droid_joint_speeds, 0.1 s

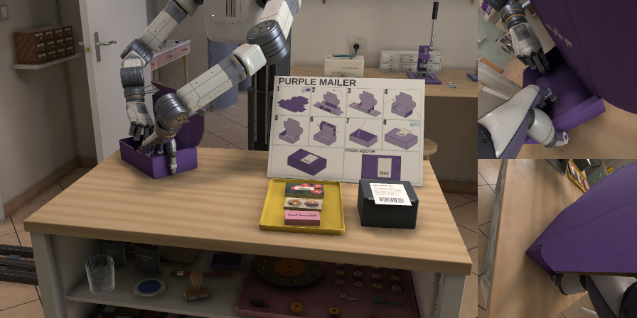R joints 42 19 -67 84 49 -56 -35, 522 10 32, 24 -16 -96, 10 99 -14, 7, tips 17 43 122, 23 66 124, 6 65 123, -11 47 60, -22 42 51. L joints 64 33 -97 55 126 -59 -92, 554 198 17, -7 2 -100, 10 100 1, 65, tips 15 -11 124, 21 -84 125, 4 -98 123, -12 -83 122, -26 -85 109. Torso joints 798. Base. Camera 1350 1332 541, -65 -68 -34, -72 70 -1

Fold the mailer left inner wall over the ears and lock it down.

[0.05, -0.04, -0.05, 0.01, -0.06, -0.13, 0.06, 1.00, 0.000, 0.000, 0.000, 0.000, 0.000, 0.000, 0.000, 0.000, 0.000, 0.000, 0.000, 0.000, 0.000, 0.000, 0.000, 0.04, 0.30, 0.42, 0.34, 0.25, -0.12, -0.27, 0.50, 0.000, 0.000, 0.000, 0.000, 0.000, 0.000, 0.000, 0.000, 0.000, 0.000, 0.000, 0.000, 0.000, 0.000, 0.000, 0.001, 0.000, 0.000, 0.00]
